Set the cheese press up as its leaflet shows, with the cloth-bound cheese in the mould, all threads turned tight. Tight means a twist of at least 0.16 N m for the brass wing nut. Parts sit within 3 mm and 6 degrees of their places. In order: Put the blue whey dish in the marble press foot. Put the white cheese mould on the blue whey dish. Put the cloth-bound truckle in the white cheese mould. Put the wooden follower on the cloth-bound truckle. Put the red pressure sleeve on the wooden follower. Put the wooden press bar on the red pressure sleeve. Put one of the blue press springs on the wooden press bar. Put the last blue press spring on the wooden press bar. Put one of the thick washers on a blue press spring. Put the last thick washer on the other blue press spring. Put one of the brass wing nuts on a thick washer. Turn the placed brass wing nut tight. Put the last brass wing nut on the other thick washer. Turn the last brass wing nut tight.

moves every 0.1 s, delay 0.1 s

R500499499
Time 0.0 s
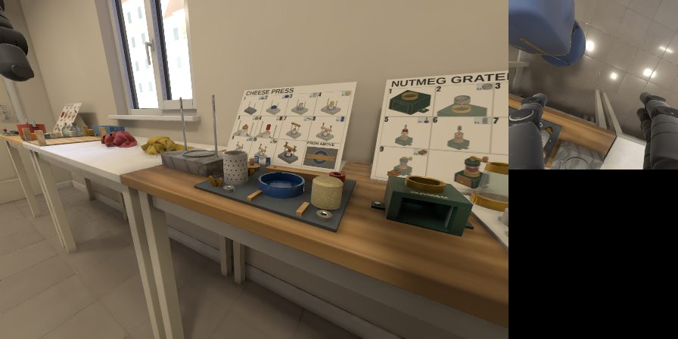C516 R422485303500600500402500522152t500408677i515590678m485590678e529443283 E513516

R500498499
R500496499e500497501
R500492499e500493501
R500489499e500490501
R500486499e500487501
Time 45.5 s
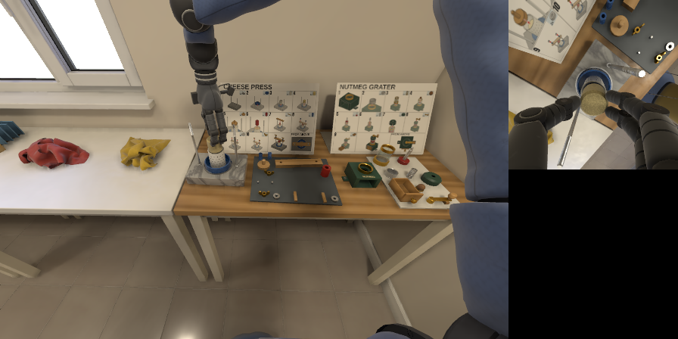C542 R468586389497600499547500412041t500467677i515530678m485532678e569468350 E494542

R499504499
R499504499
R499504499
R499504499
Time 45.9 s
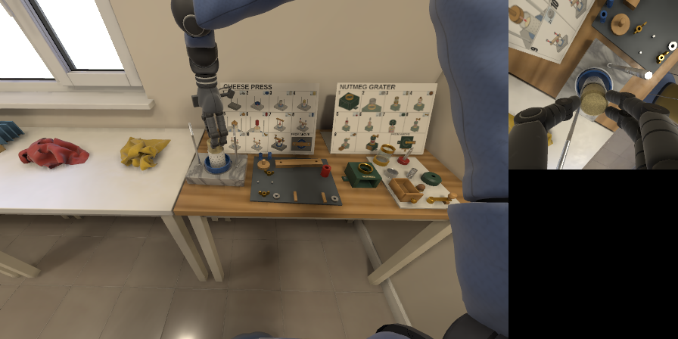C542 R468588389497600499547500412041t500467677i515530678m485532678e569469351 E494542

R499504498
R499504498
R499504499e498502502
R499504499
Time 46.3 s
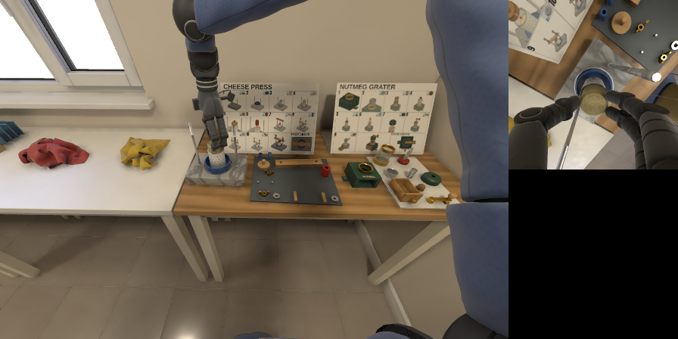C542 R468590389497600499547500412041t500467677i515530678m485532678e569470352 E494542

R499504498
R500504499
R500504499
R499503499
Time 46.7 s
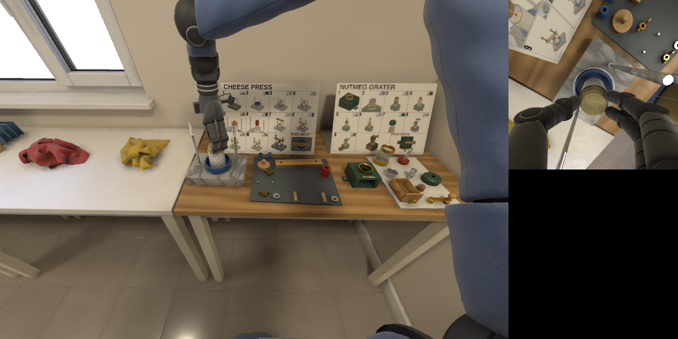C542 R468593389497600499547500412041t500467677i515530678m485532678e569471353 E494542

hold
hold
hold
Rt500502499i500499500m500497499
R500497499t500500501i500499500m500499500
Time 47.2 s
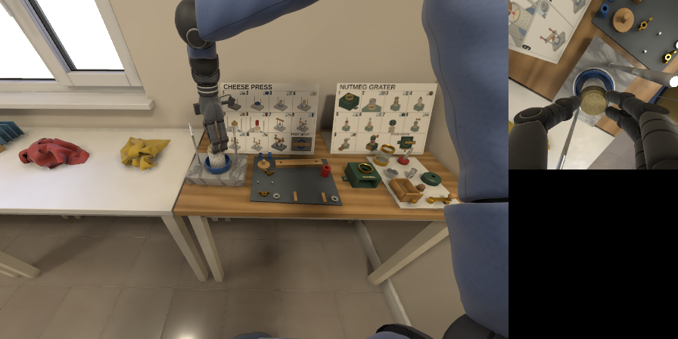C542 R468594389497600499547500412041t500467677i515530678m485532678e569472353 E494542

Rt500499500i500502500m500502500
R499496499t500498500i500503500m500503500
R498489499501500498500t500492499i500508500m500508500
R498480498501500497500i500507500m500506500
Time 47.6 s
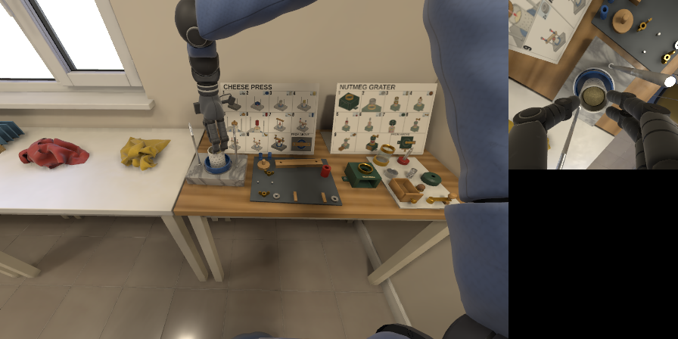C542 R468593389497600499547500412045t500465677i515532678m485534678e569471353 E494542

R498468498501500497500t500495500
R499459499t500499500i500503500e496479484
R500451499e498475480
R503449499
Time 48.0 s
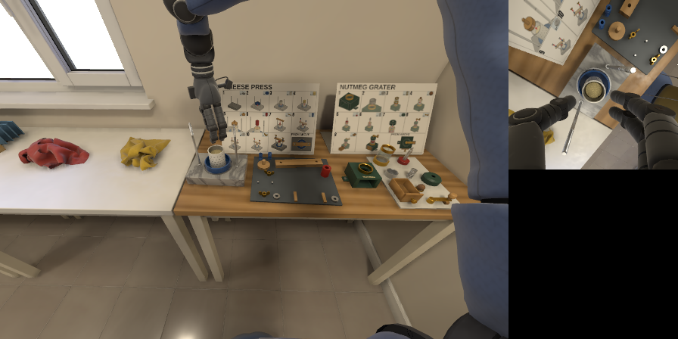C542 R468578389500600500547500412057t500459677i515539678m485539678e566464347 E494542

R515456501
R530470504500501500500
R543490506500502500500
R549508506500503500500e538504497
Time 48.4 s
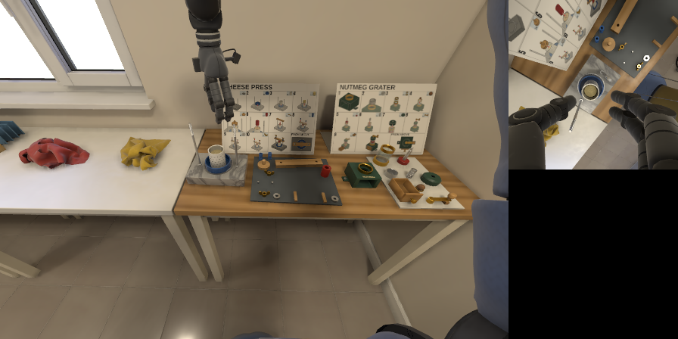C542 R477563390500600500546501411057t500459677i515539678m485539678e573455340 E494542

R548520506500504499500
R545525505500504499500
R541531505500503499500
R538536505500503499500
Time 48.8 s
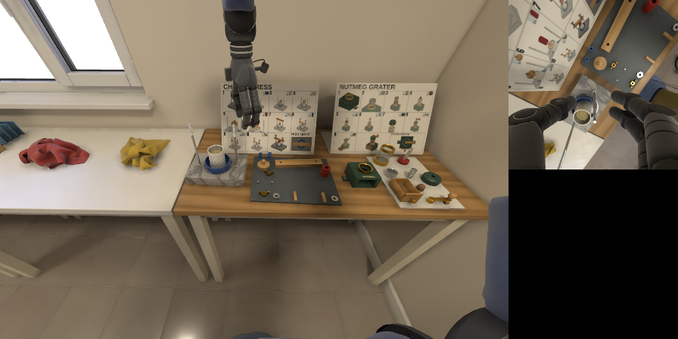C542 R497572393500600500542500409057t500459677i515539678m485539678e589459339 E494542

R532540504500503500500e525522510
R525543502500503500500
R515542501
R507538500
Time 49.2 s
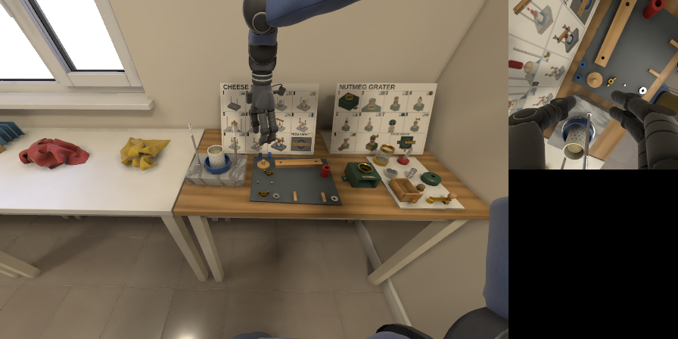C542 R509590395500600500538500408057t500459677i515539678m485539678e600468343 E494542

R502531499
R500524498e499513509
R499516499
R499510499
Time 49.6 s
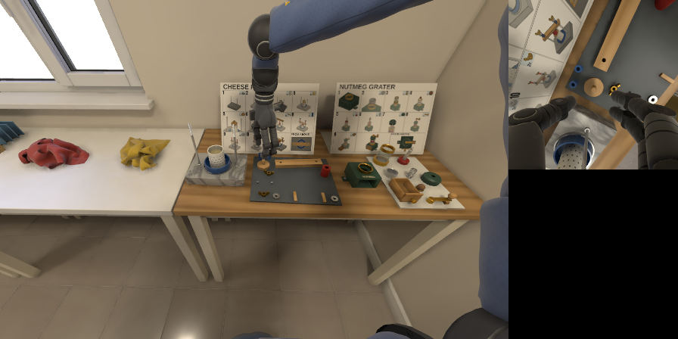C542 R511603395500600500538500408057t500459677i515539678m485539678e602475348 E494542

hold
hold
R499498499
hold
R499499499t500504500i500496500m500496500
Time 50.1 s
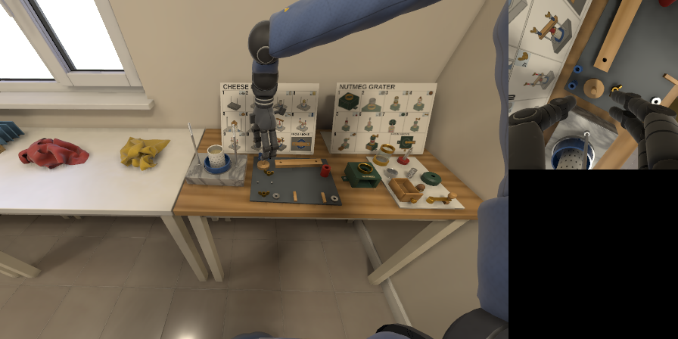C542 R511605395500600500538500408057t500459677i515539678m485539678e601477349 E494542

R499502499t500505500i500495500m500495500
R500505499t500505500i500495500m500495500
R500507499t500505500i500495500m500495500
R500508499t500505500i500495500m500495500
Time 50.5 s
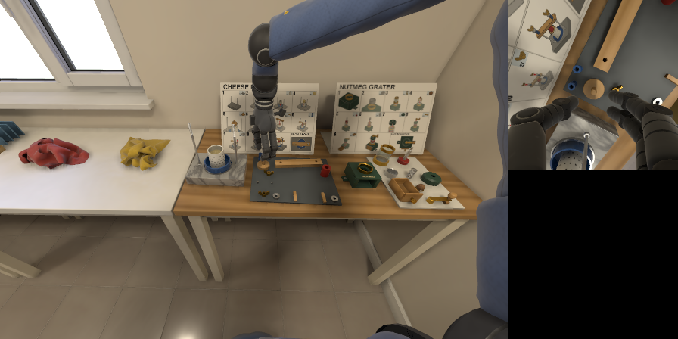C542 R511607395500600500538500408048t500464677i515534678m485534678e601477349 E494542

R500508499t500505500i500495500m500495500
R500509499t500505500i500495500m500495500
R499509499t500505500i500495500m500495500
R499508499t500505500i500495500m500495500
